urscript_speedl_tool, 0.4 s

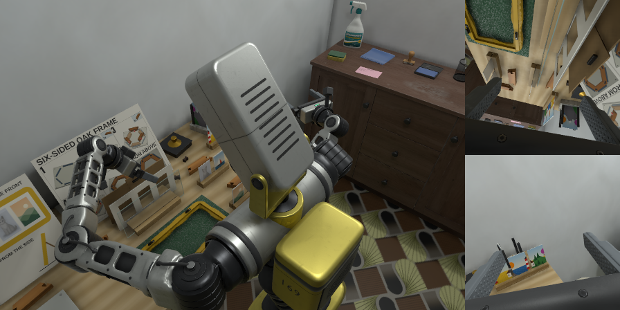R 212 706 1067, -44 7 90, 90 -2 44, 110. L -314 792 801, 41 82 40, -74 5 67, 110. Base. Camera 1014, -2 67 74, 100 3 0

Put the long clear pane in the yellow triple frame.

speedl(in_tool([-0.009, -0.032, -0.003, 0.17, -0.02, -0.05]), a=5) # right
rq_move(0) # right
speedl(in_tool([0.021, 0.001, 0.028, 0.00, 0.00, 0.00]), a=5) # left
rq_move(93) # left
set_base([0.000, 0.000, 0.000])
